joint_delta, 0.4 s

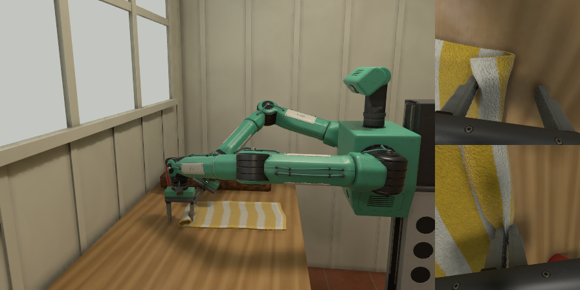R joints 108 17 -126 86 -104 47 -16, 748 -70 34, 53 5 -85, 85 7 53, 5. L joints 94 12 -108 53 103 -79 -46, 765 95 20, 1 0 -100, 100 8 1, 76. Torso joints 515. Base. Camera 400 1331 585, 17 -96 -21, -99 -17 -1

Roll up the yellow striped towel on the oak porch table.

R500500500500499500501495 L501506502510501503503460 B500500500
